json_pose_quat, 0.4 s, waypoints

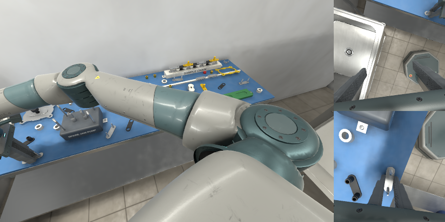R 645 195 14, 0 0 -100, -97 25 0, 22. L 451 476 306, 0 0 -100, 0 -100 0, 128. Base. Head -44 49. Camera 111 -50 553, 46 -46 -76, -70 -72 0
{"right": {"position": [0.645, 0.195, 0.014], "rotation": [0.002, 0.610, -0.792, -0.001], "gripper": 0.022}, "left": {"position": [0.451, 0.476, 0.306], "rotation": [0.001, 1.000, 0.001, -0.001], "gripper": 0.128}, "base": [0.000, 0.000, 0.000], "head": [-0.773, 0.863]}

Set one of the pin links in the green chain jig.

{"right": {"position": [0.642, 0.188, 0.050], "rotation": [0.001, 0.610, -0.792, -0.001], "gripper": 0.000}, "left": {"rotation": [0.001, 1.000, 0.001, 0.000]}, "head": [-0.770, 0.863]}
